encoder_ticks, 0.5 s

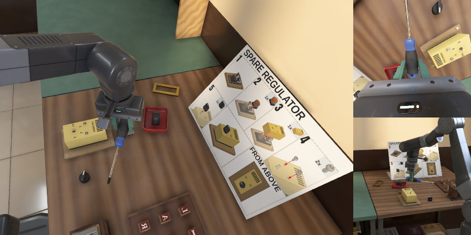R joints 59 35 76 0 69 -36, 272 -486 840, 1 0 -100, 40 92 0, 32. Torso joints 274. Camera -70 -470 1363, 52 -27 -81, -30 -95 12
2724,2441,2910,2050,2835,1637,32,274

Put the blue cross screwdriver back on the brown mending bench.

2851,2542,2800,2046,2844,2167,23,274
